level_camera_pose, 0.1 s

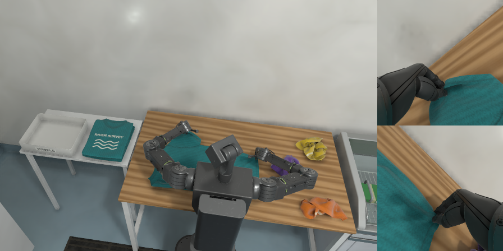R 500 1616 1280, 1 100 9, 13 -9 99, 0, tips 14 30 105, 19 43 106, 7 43 107, -11 39 102, -23 40 92. L 35 1579 1458, 0 100 8, -1 8 -100, 0, tips 13 -33 105, 19 -43 106, 5 -40 106, -11 -38 102, -24 -40 92. Base. Camera 1651, 2 72 69, 100 -3 0
R625904570501600509513491599000t500500500i500500500m500500500r500500500l500500500 L509895614500600508499508400000t500500500i500500500m500500500r500500500l500500500 B500500500

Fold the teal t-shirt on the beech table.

R625904570501600510513490599000t503533482i497481491m497489494 L509893613500600509498509400000t504466481i496520490m499511494l500499500
